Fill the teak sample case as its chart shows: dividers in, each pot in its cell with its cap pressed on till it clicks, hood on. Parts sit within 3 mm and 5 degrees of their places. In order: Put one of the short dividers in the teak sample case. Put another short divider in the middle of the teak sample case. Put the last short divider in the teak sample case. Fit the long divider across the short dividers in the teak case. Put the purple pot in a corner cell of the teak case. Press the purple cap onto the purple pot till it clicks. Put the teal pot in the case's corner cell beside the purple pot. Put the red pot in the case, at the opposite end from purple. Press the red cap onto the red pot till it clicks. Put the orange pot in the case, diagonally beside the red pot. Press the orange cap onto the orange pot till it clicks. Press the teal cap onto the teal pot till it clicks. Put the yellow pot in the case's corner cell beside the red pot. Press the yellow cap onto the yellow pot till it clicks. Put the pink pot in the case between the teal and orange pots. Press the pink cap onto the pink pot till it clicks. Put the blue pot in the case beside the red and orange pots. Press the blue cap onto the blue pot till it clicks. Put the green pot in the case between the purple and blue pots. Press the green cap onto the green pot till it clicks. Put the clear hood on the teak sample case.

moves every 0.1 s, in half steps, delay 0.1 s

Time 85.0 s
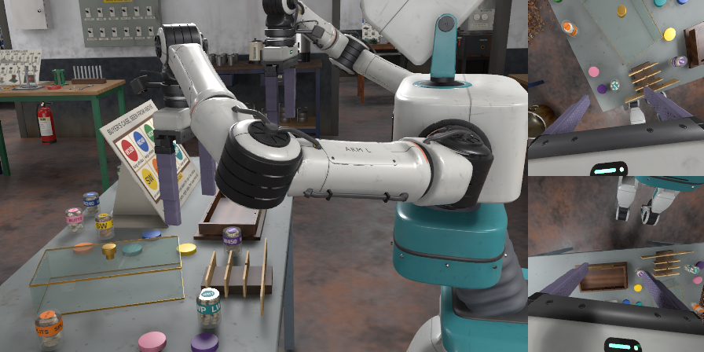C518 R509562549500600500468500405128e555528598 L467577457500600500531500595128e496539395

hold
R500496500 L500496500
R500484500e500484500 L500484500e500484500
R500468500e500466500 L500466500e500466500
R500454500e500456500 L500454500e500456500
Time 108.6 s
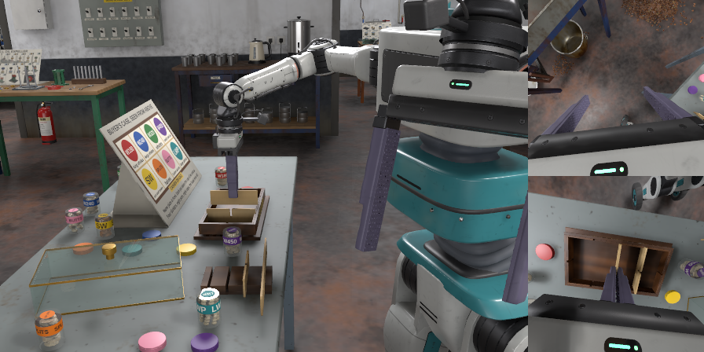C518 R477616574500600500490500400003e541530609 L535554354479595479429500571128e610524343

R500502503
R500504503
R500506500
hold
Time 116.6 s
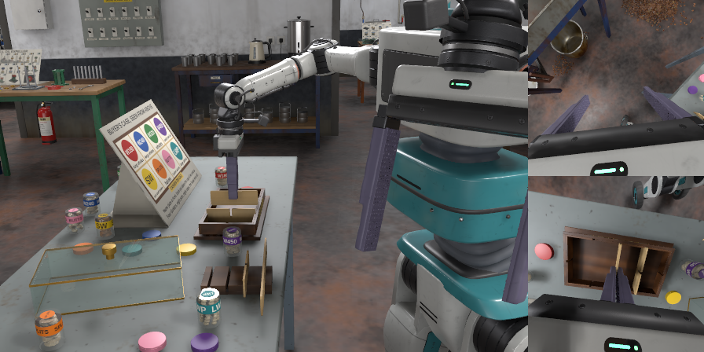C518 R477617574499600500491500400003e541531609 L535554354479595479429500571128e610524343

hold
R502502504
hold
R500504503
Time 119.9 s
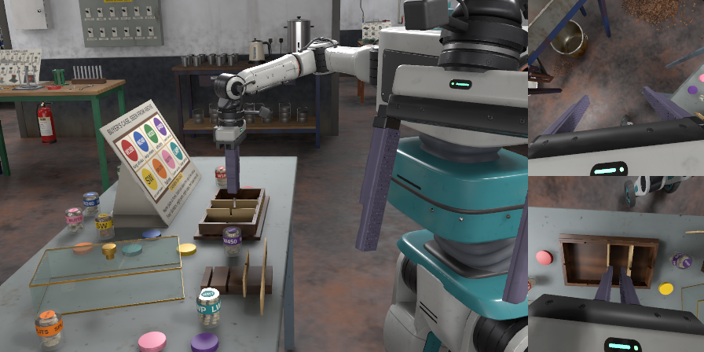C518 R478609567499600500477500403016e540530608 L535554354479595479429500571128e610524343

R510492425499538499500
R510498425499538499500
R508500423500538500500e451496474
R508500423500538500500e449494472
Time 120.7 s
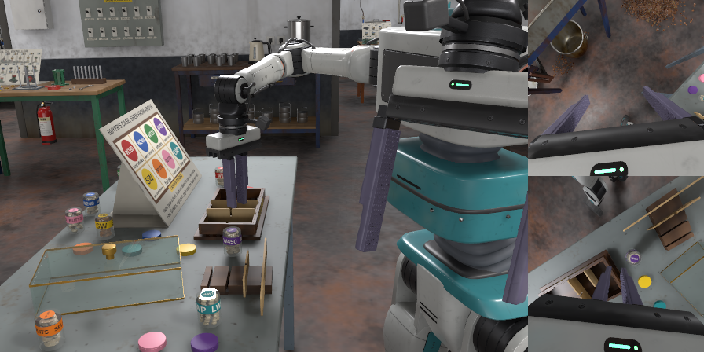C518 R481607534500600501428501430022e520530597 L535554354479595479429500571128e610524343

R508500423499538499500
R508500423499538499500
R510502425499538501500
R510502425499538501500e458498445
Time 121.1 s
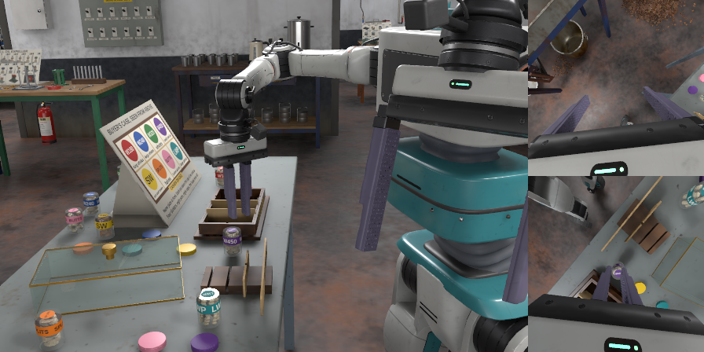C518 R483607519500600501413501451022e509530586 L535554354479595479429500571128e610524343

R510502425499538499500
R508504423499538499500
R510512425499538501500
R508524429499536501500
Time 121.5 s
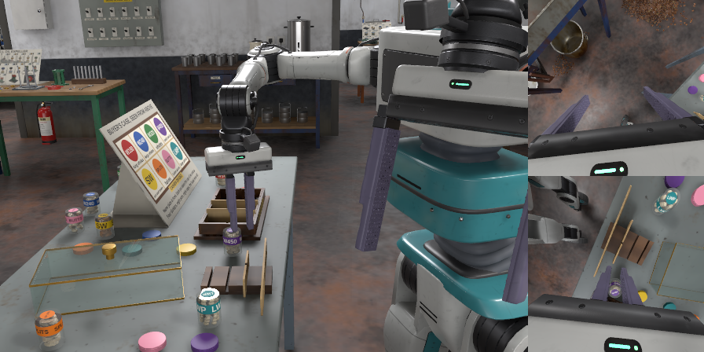C518 R485607502501600501403501477022e500531573 L535554354479595479429500571128e610524343

R507534439499530501500
R504536460499520501500
R502534483
R500522494499502499500
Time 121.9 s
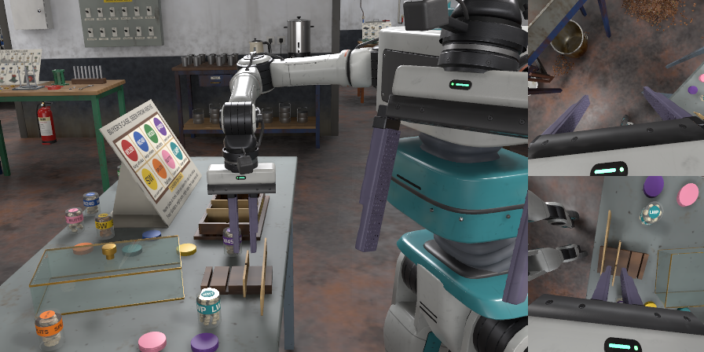C518 R487614487500600501400500503022e495535561 L535554354479595479429500571128e610524343

hold
hold
hold
R500514500
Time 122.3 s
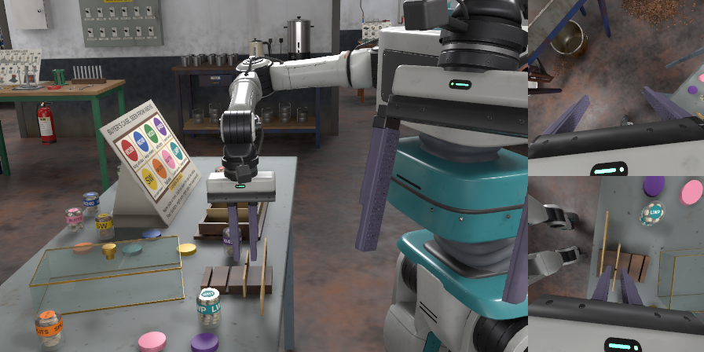C518 R487617487501600500400501504022e495537560 L535554354479595479429500571128e610524343

R500530500
R501536501
R500530500
R500518500
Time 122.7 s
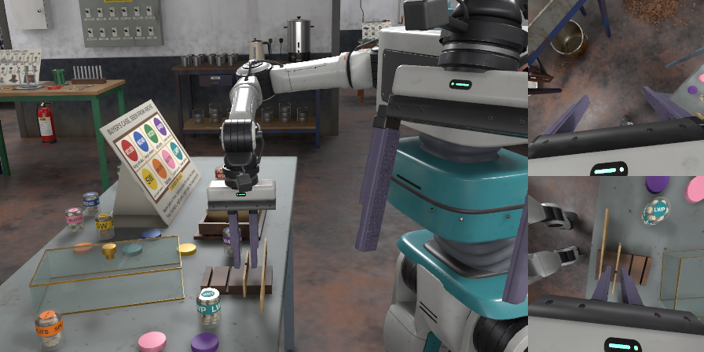C518 R487621487501600500400501504022e495539560 L535554354479595479429500571128e610524343

hold
hold
R500500500499500501478
hold
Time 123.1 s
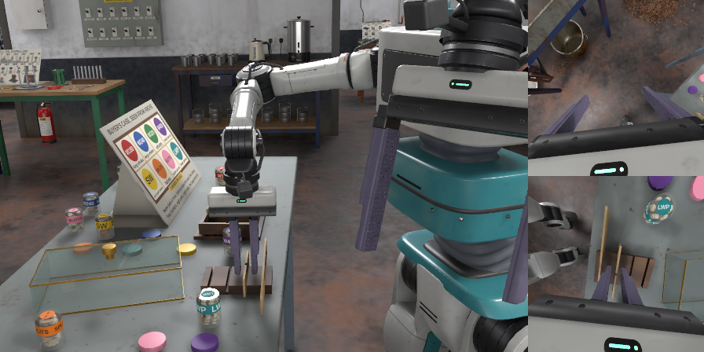C518 R487624487501600500400501504022e495540560 L535554354479595479429500571128e610524343

hold
hold
hold
hold
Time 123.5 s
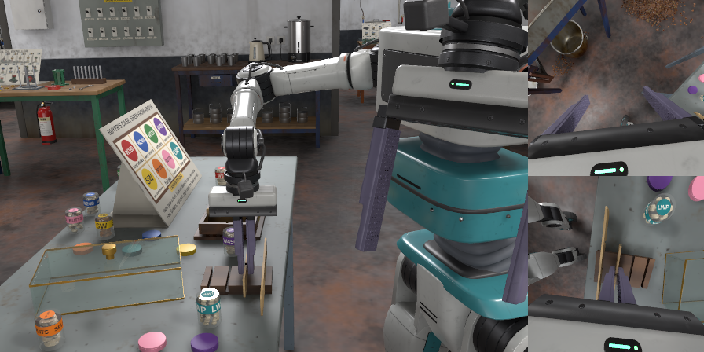C518 R487624487500600500400500504003e495540560 L535554354479595479429500571128e610524343

hold
hold
R500480500
R500458503500502500500
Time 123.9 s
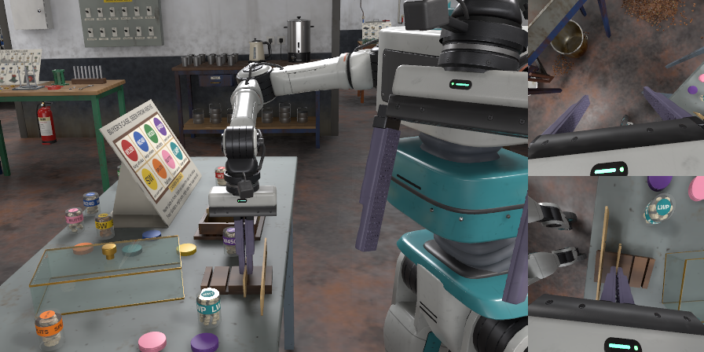C518 R487624487500600500400500504003e495540560 L535554354479595479429500571128e610524343

R498440517501508499500e502464518
R496434534501514499500
R497446554500524500500
R494464571500532500500
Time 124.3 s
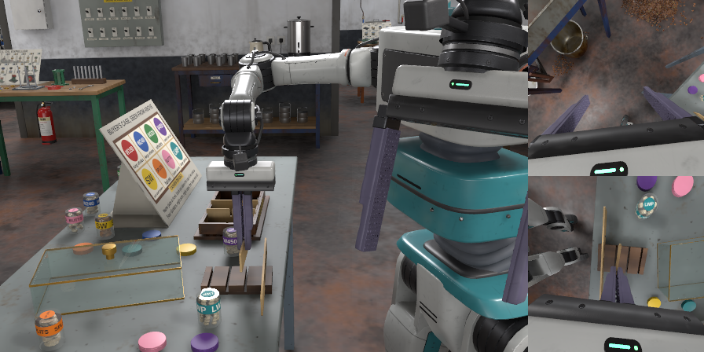C518 R487611492500600499401500512003e496534564 L535554354479595479429500571128e610524343

R493480578501536499500
R493490578501536499500
R493498578503536500500
R493500581501536501500
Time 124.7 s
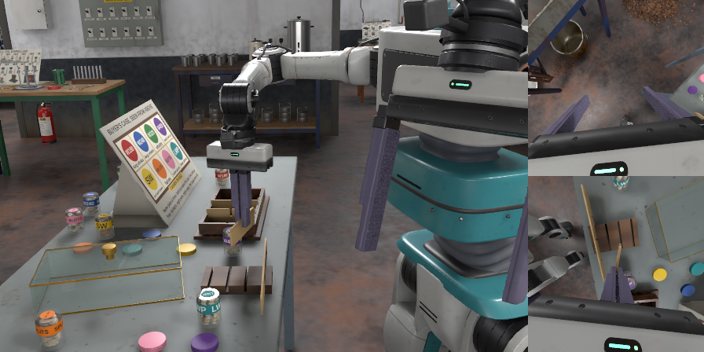C518 R485607509500600499408500538003e504531579 L535554354479596479430500571128e610524343

R493500581500536500500
R493500578500536500500
R493500578501534499500
R493500578501534499500
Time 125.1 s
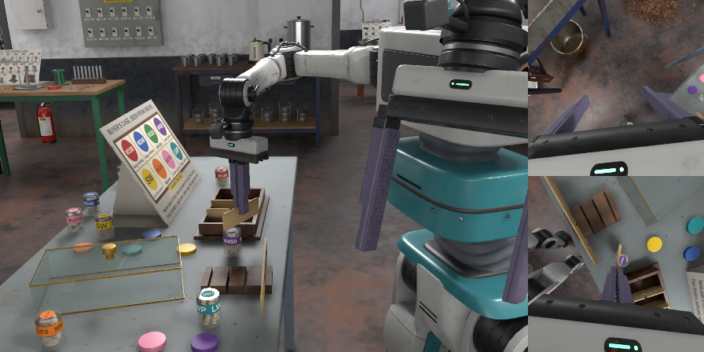C518 R484607524500600499419500559003e515531593 L535554355479595479430500571128e610524343

R493500578500536500500
R493500578501536501500
R493500578501536501500
R493500578501536499500
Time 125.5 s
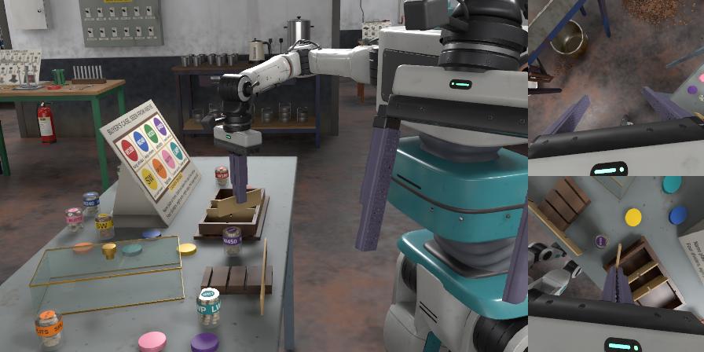C518 R483607543500600500441500581003e527531602 L535554354479595479429500571128e610524343

R492500580501536499500
R492500580501536501500
R493500578501536501500
R493500578500534500500
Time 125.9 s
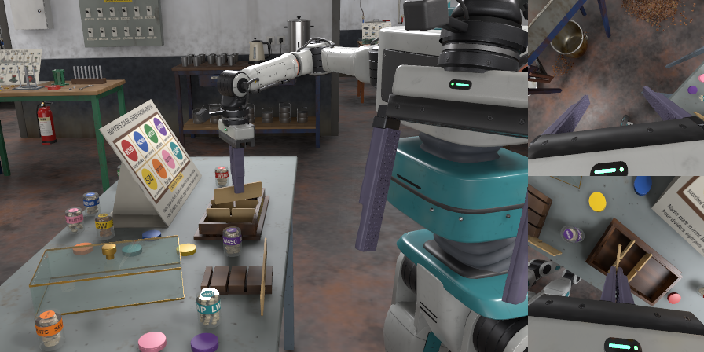C518 R481607561499600500465500594003e538530608 L535554354479595479429500571128e610524343

R493502578500534500500
R493504578501536501500
R494506571501532501500
R494508563500528500500
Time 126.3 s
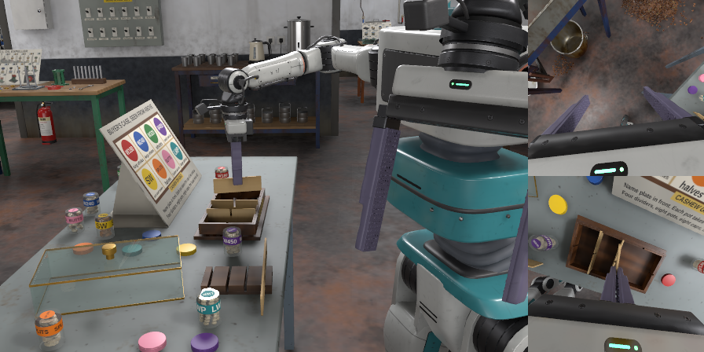C518 R480607578499600500491500600003e546529611 L535554354479595479429500571128e610524343

R495514553501524499500
R497518541503518500500
R498522528501512501500
R498524517500508500500
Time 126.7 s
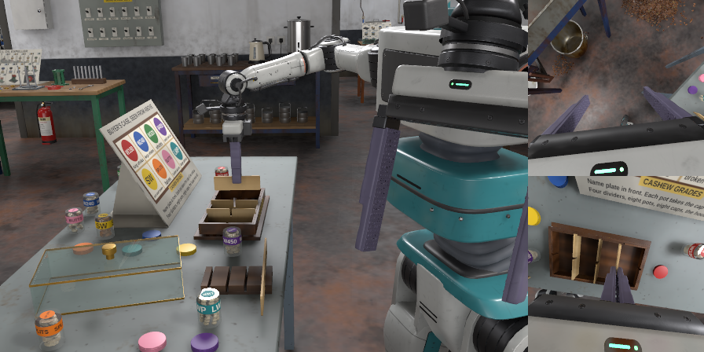C518 R479610588500600500506500600003e549529611 L535554354479595479429500571128e610524343

R499516507500504500500
hold
hold
R501504501
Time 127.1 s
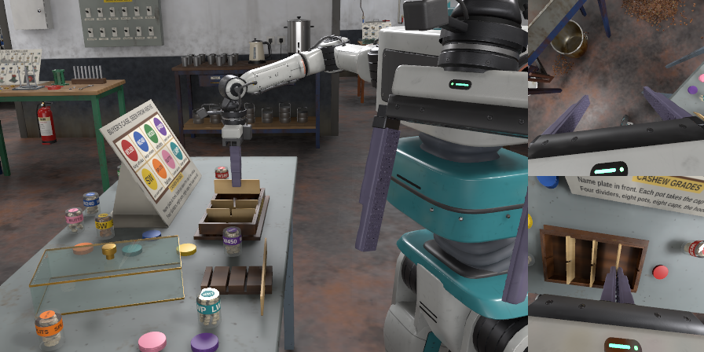C518 R479614590500600500510500600003e549529611 L535554354479595479429500571128e610524343

R503510503
R503512503
R500508500
R499504499
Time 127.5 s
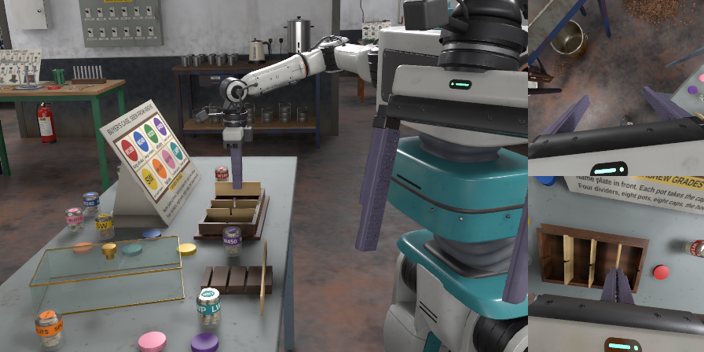C518 R479615590500600500510500600003e549529611 L535554354479595479429500571128e610524343

R500502497
R500502497
R500504497
R500502497
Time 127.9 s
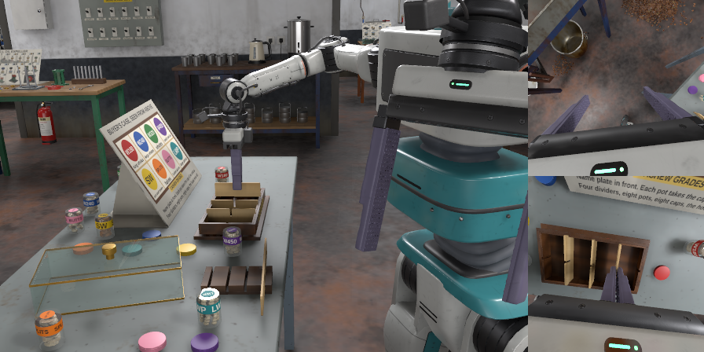C518 R479616590500600500510500600003e549529611 L535554354479595479429500571128e610524343

R500500497
R500502497
R500506500
hold
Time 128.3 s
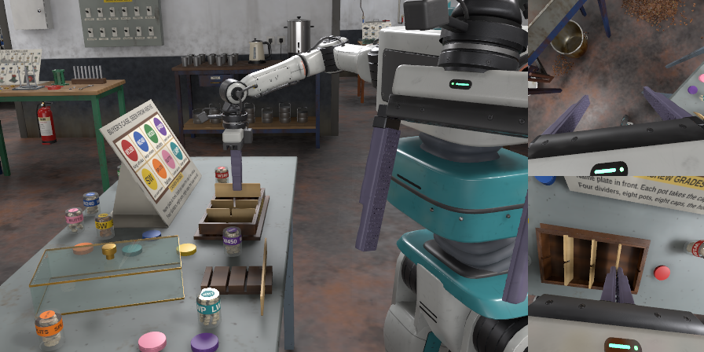C518 R479616590500600501510499600003e548529611 L535554354479595479429500571128e610524343

hold
hold
R500510500
R500520500
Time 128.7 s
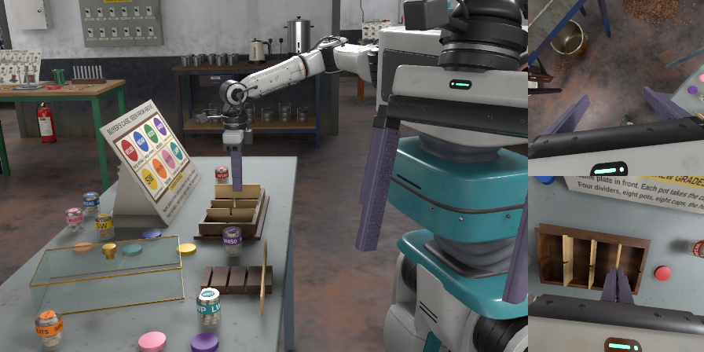C518 R479617590500600500510500600003e548529611 L535554354479595479429500571128e610524343

R500524500
R500522500
R500516500
R500510500500500500515
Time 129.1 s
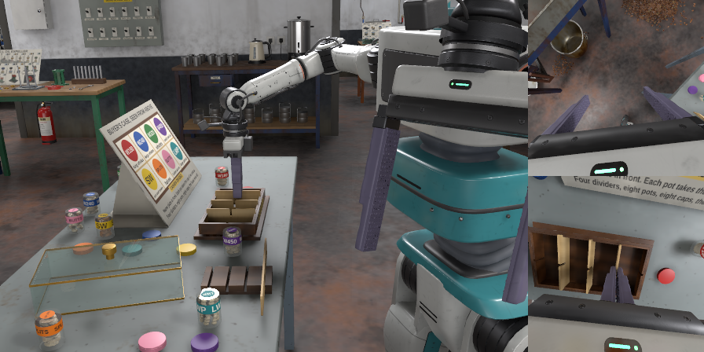C518 R479622590500600500510500600003e547530611 L535554354479595479429500571128e610524343

R500506500500500500513
R500502500
hold
hold
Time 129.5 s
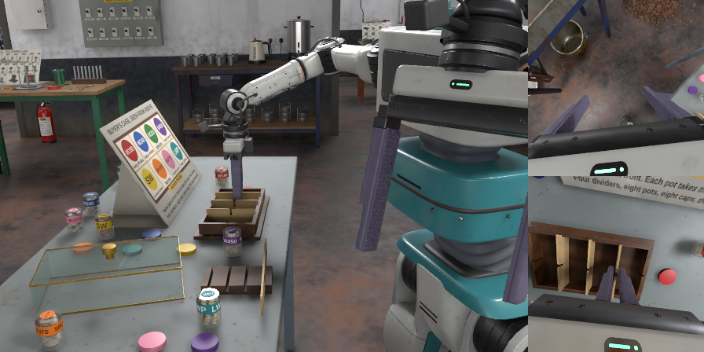C518 R479623590500600500510500600013e547530611 L535554354479595479429500571128e610524343

R501500501
hold
hold
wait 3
R500480500
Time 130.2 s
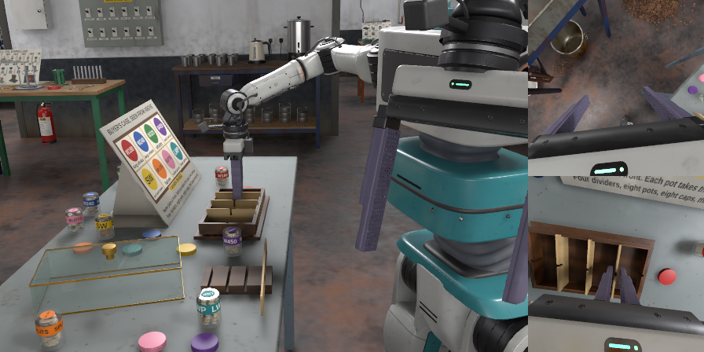C518 R479623590500600500510500600016e547530611 L535554354479595479429500571128e610524343

R500458497500498500506
R503446476500490500500
R506448452500480500500
R510462430500472500500
